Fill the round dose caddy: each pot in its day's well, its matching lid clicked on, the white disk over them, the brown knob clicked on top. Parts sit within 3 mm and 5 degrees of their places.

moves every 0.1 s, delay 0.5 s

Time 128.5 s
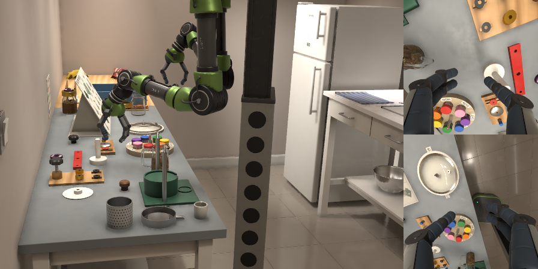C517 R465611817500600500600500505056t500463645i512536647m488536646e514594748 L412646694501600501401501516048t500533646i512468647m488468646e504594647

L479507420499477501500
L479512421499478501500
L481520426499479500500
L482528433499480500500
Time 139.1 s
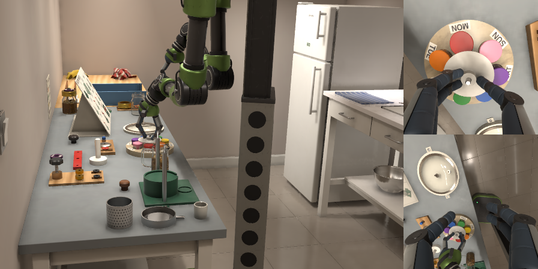C517 R465611817500600500600500505056t500463645i512536647m488536646e514594748 L442660756500600500404500527026t500520645i512478647m488477647e487593670

L501487499500499500500
L500474496500497500500t500504500i500496500m500496500
L495464480500489500500t500510500i500490500m500490500
L490462460499480500500
L485469440499473500500
L481478427500469500500
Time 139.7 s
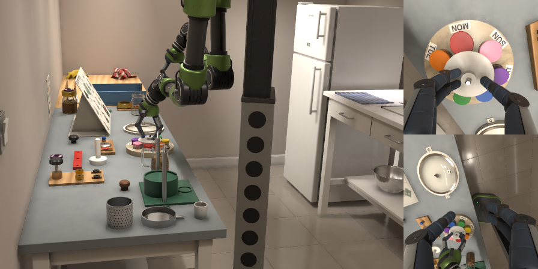C517 R465611817500600500600500505056t500463645i512536647m488536646e514594748 L442660756500600500404500527034t500526645i512475647m488475647e487593670

L479488420500467501500
L479494416500466501500
L482497415499466500500
L485499415499466500500
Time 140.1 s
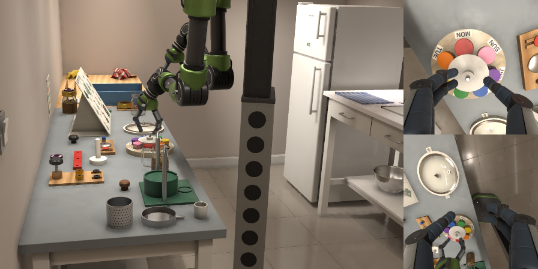C517 R465611817500600500600500505056t500463645i512536647m488536646e514594748 L440651752500600500402500518049t500534645i512468647m488468647e488594668

L489500414499466500500
L493500414499466500500
L498500413499466500500
L502500413499466501500
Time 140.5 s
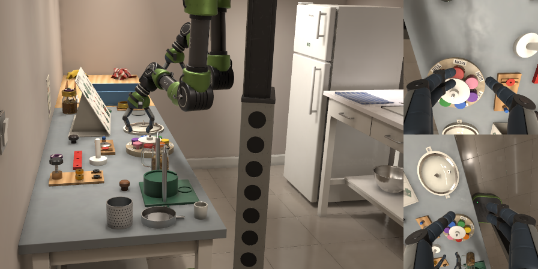C517 R465611817500600500600500505056t500463645i512536647m488536646e514594748 L433646729500600501401500485054t500536645i512465647m488465647e492595656

L507500413499467501500
L511501413499467500500
L513504414499466500500
L515510416499466500500
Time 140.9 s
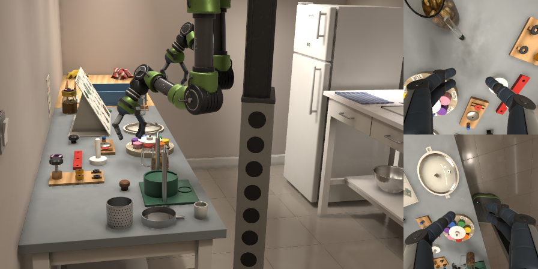C517 R465611817500600500600500505056t500463645i512536647m488536646e514594748 L427645700501600501416501447054t500536645i512465647m488465647e501594644

L514521423498467500500
L513531433498469500500
L509536452498475500500
L506535471499482500500
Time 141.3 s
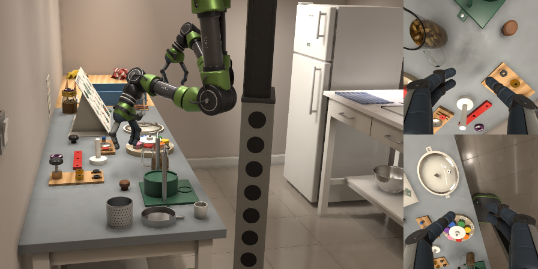C517 R465611817500600500600500505056t500463645i512536647m488536646e514594748 L428645673500600501440501420054t500536645i512465647m488465647e514592641

L502526486499489500500
L501515494
hold
hold
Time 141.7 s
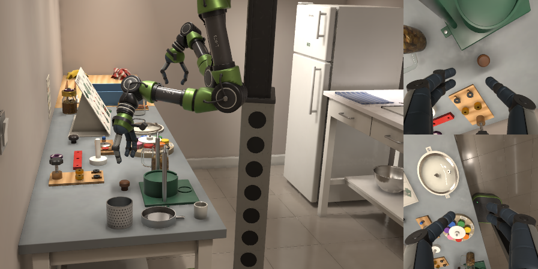C517 R465611817500600500600500505056t500463645i512536647m488536646e514594748 L431651650500600501471501404054t500536645i512465647m488465647e520591647

hold
hold
hold
hold
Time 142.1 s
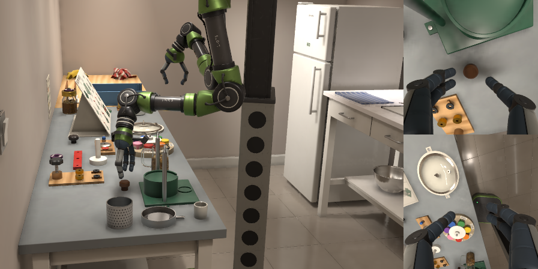C517 R465611817500600500600500505056t500463645i512536647m488536646e514594748 L432659644501600500483500401054t500536645i512465647m488465647e519591649

L500500501
hold
hold
L501500500
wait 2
L501510499t500497500i500503500m500502500
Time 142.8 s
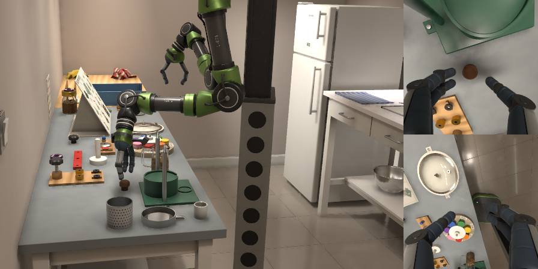C517 R465611817500600500600500505056t500463645i512536647m488536646e514594748 L432660644501600500483500401054t500536645i512465647m488465647e519591649

L500520498t500489498i500509499m500509499
L500527498500500501500t500495500i500505500m500505500
L500526499t500496500i500505500m500505500
L501518500t500497501i500505500m500504500
Li500505500m500505500
Lt500496500i500505500m500505500
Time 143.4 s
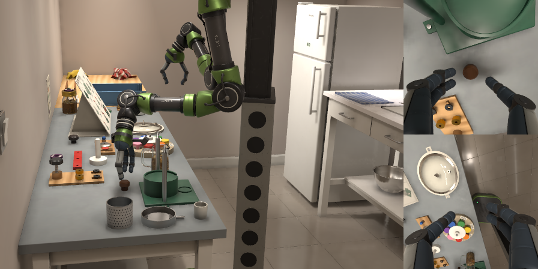C517 R465611817500600500600500505056t500463645i512536647m488536646e514594748 L432660645501600500483500401053t500535645i512465647m488465647e519591649

Lt500495500i500505500m500505500
Lt500495500i500505500m500504500
Lt500501500i500505500m500505500
Lt500492497i500507498m500506498
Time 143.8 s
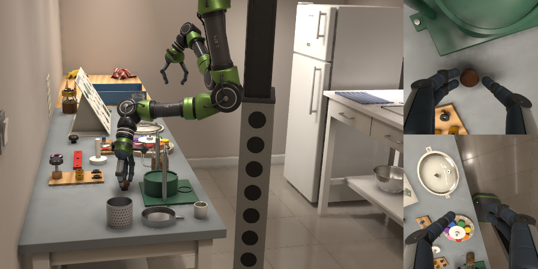C517 R465611817500600500600500505056t500463645i512536647m488536646e514594748 L432668644500600500483500401038t500528645i512473647m488473646e518592649

Lt500480492i500515495m500515495
Lt500468485i500522490m500522491
Li500523490m500522491
L500498499i500524490m500524490
L500489500500502500500
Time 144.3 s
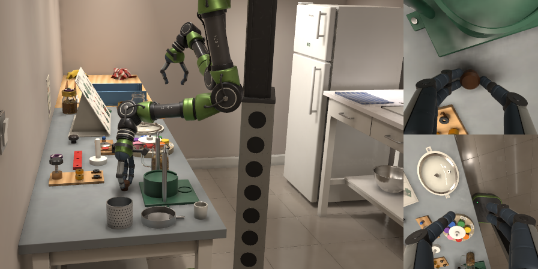C517 R465611817500600500600500505056t500463645i512536647m488536646e514594748 L432669644500600500483500401030t500525646i512478647m488478647e518592649

L500476502501505500500
L500460510501512500500
L498450521500519500500
L495449537500525500500
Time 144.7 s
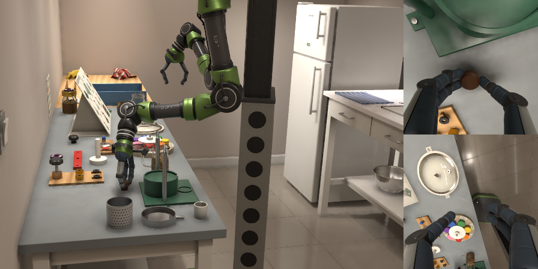C517 R465611817500600500600500505056t500463645i512536647m488536646e514594748 L432669644500600500483500401026t500522644i512479646m488478646e518592649

L493455553500529500500
L491467565500530500500
L490478573500531500500
L489488578501530499500
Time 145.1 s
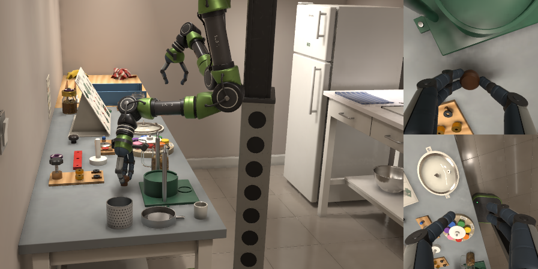C517 R465611817500600500600500505056t500463645i512536647m488536646e514594748 L432663645500600500479500402026t500522644i512479646m488478646e519591648

L490493580501531499500
L493495581501531499500
L497495581501531500500
L501495581501531500500
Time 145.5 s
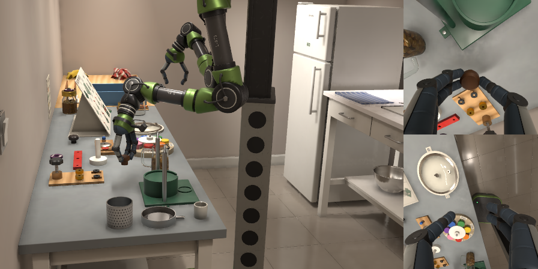C517 R465611817500600500600500505056t500463645i512536647m488536646e514594748 L430648661500600499449499414026t500522644i512479646m488478646e517591641

L505494581501530500500
L509493580501530500500
L512492580501531500500
L516491579501531499500
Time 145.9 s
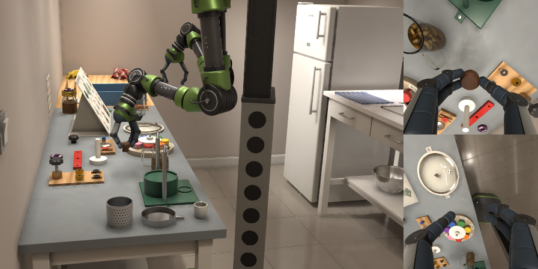C517 R465611817500600500600500505056t500463645i512536647m488536646e514594748 L428645686500600499424500436026t500522644i512479646m488478646e505594642

L519490578501531499500
L522491578501531499500
L523494576501530500500
L522499573501529500500
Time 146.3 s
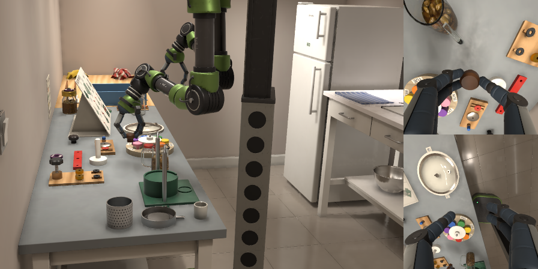C517 R465611817500600500600500505056t500463645i512536647m488536646e514594748 L430643711500600499407499463026t500522644i512479646m488478646e496595649

L520506565501527500500
L515515547501521500500
L509521528501514500500
L505518511
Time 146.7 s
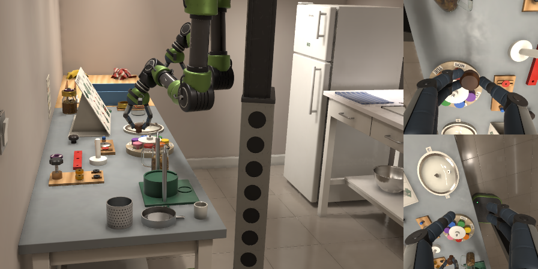C517 R465611817500600500600500505056t500463645i512536647m488536646e514594748 L435641732500600499400500492026t500522644i512479646m488478646e491595657

L502511503t500472488
hold
hold
hold
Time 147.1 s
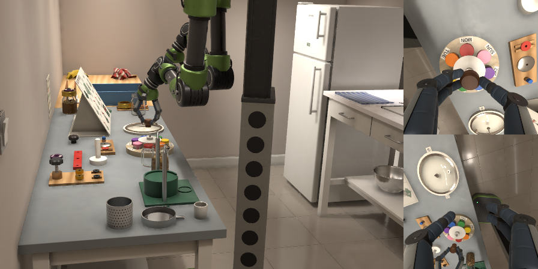C517 R465611817500600500600500505056t500463645i512536647m488536646e514594748 L442643754500600499403500523026t500522644i512479646m488479646e488593670

hold
hold
hold
L501499498
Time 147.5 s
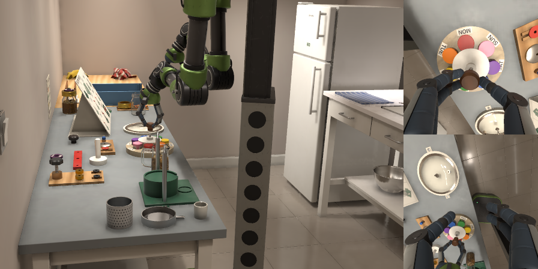C517 R465611817500600500600500505056t500463645i512536647m488536646e514594748 L443647756500600500404500527026t500522644i512479646m488479646e488593670

hold
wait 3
L500501499
L500503499
L499506499
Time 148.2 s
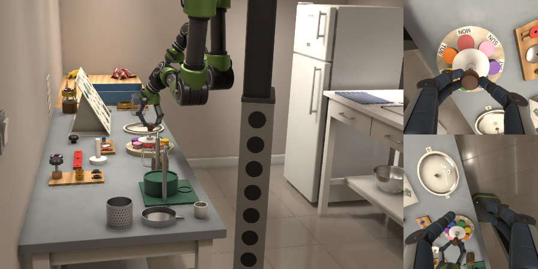C517 R465611817500600500600500505056t500463645i512536647m488536646e514594748 L443647756500600500404500527026t500522644i512479646m488479646e488593670

L500507499
L500507498
L501507498
L501507498
L501506499
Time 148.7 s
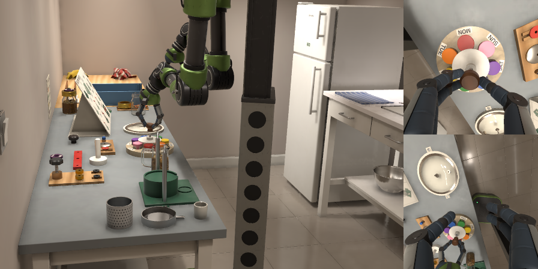C517 R465611817500600500600500505056t500463645i512536647m488536646e514594748 L443648756500600500404500527026t500522644i512479646m488479646e488593670

L501505499
L501505499
L501506499
L501506499
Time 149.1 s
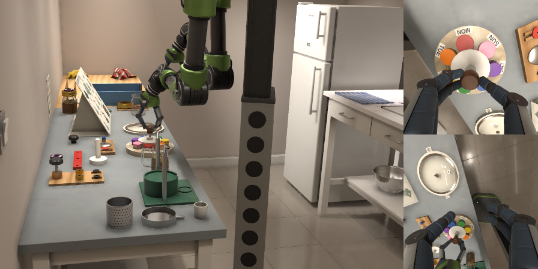C517 R465611817500600500600500505056t500463645i512536647m488536646e514594748 L442650756500600500404500527026t500522644i512479646m488479646e488593669

L501505499
hold
hold
hold
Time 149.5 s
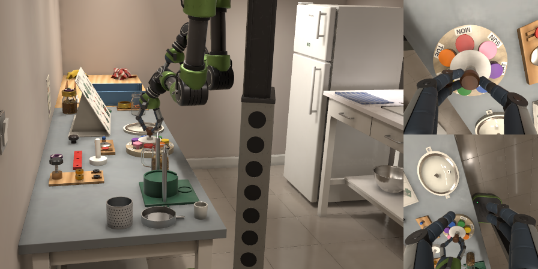C517 R465611817500600500600500505056t500463645i512536647m488536646e514594748 L442652756500600500404500527026t500522644i512479646m488479646e488593669

L501501499t500468484i500529486m500529486
L501504499t500466483i500530486m500530486
L501507499
L501508499
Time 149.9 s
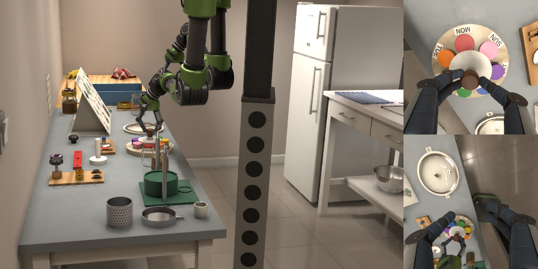C517 R465611817500600500600500505056t500463645i512536647m488536646e514594748 L442653756500600500404500527026t500522644i512479646m488479646e488593670

L501509499
L501510499
hold
Lt500464480i500528487m500528488
hold
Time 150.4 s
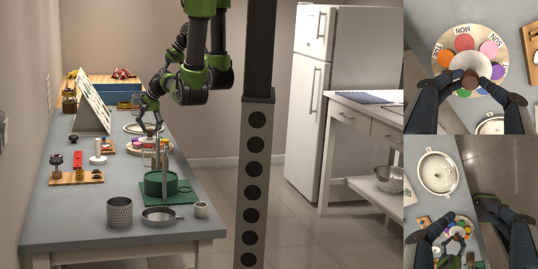C517 R465611817500600500600500505056t500463645i512536647m488536646e514594748 L442654756500600500404500527025t500522644i512480646m488479646e488593670

hold
L501505499t500479492i500517495m500517495
L501501499t500498500i500502500m500502500
Lt500502500i500499500m500499500
L501501499t500503500i500498500m500498500
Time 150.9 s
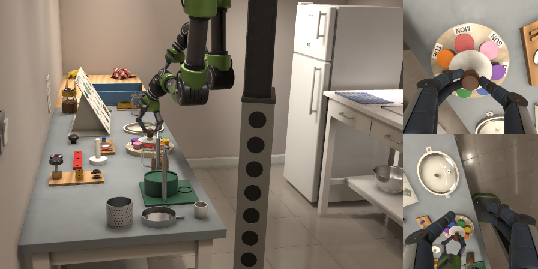C517 R465611817500600500600500505056t500463645i512536647m488536646e514594747 L442654756500600500404500527025t500521644i512480645m488479645e487593670

Lt500503500i500497500m500497500
Lt500505500i500494500m500495500
Lt500506501i500493500m500495500
Lt500504501i500495500
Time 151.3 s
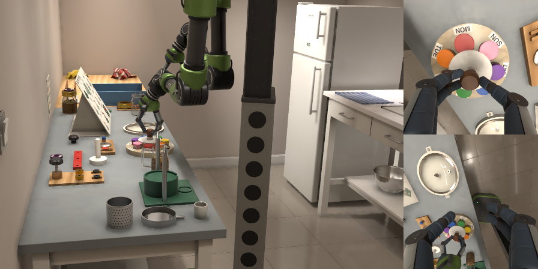C517 R465611817500600500600500505056t500463645i512536647m488536646e514594748 L442654756500600500404500527029t500523644i512478646m488477646e487593670

hold
Lt500501501m500499501
hold
hold
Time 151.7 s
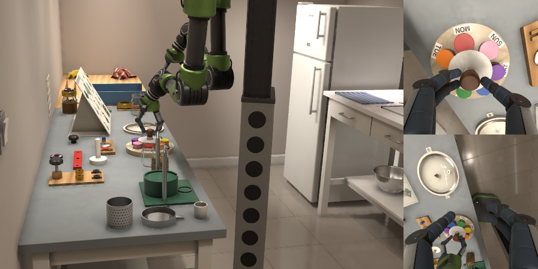C517 R465611817500600500600500505056t500463645i512536647m488536646e514594748 L442654756500600500404500527039t500528644i512472646m488473646e488593670

L501487498
L501475494t500504500i500496501m500496500
L499466476t500506500i500494501m500494500
L497465455
L495468435i500497500
L495472424
L494476421
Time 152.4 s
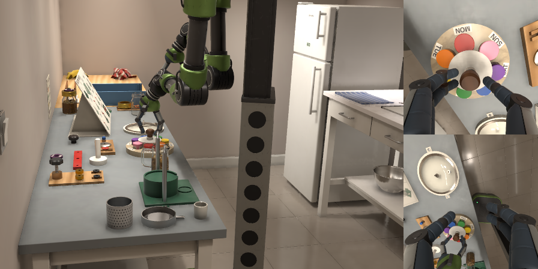C517 R465611817500600500600500505056t500463645i512536647m488536646e514594748 L442653756500600500404500527044t500531646i512470646m488470647e488593669

L495482424
L496491438
L498500455
L499504474
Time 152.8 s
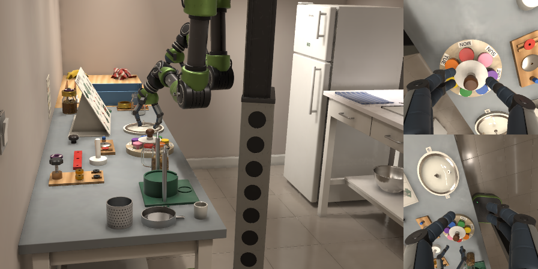C517 R465611817500600500600500505056t500463645i512536647m488536646e514594748 L441643743500600500404500527055t500537646i512465647m488465647e492595656

hold
hold
hold
hold
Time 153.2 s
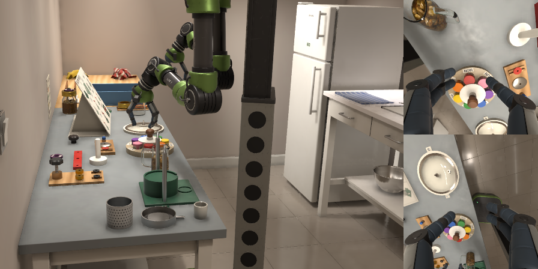C517 R465611817500600500600500505056t500463645i512536647m488536646e514594748 L438637722500600501404500527055t500537646i512464647m488465647e499595644

hold
hold
hold
hold
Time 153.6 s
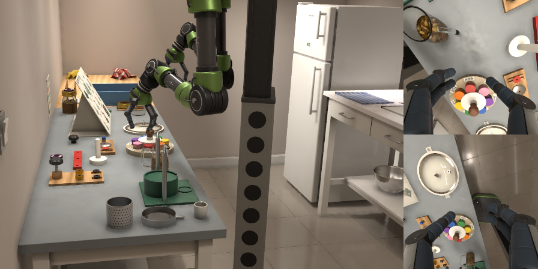C517 R465611817500600500600500505056t500463645i512536647m488536646e514594748 L438639716500600500404500527055t500537646i512464647m488465647e502594640

hold
hold
hold
hold
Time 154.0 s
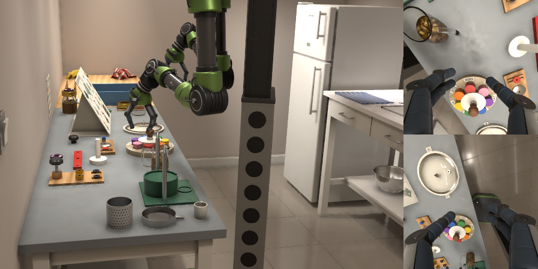C517 R465611817500600500600500505056t500463645i512536647m488536646e514594748 L438639716500600500404500527055t500537646i512464647m488465647e502594640

hold
hold
hold
hold
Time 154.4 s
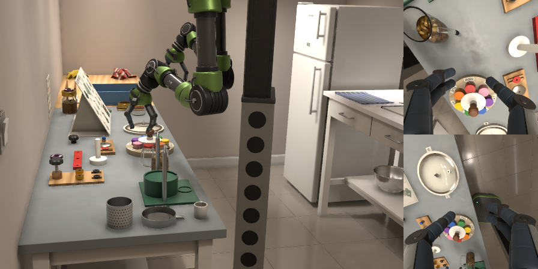C517 R465611817500600500600500505056t500463645i512536647m488536646e514594748 L438639716500600500404500527055t500537646i512464647m488465647e502594640

done
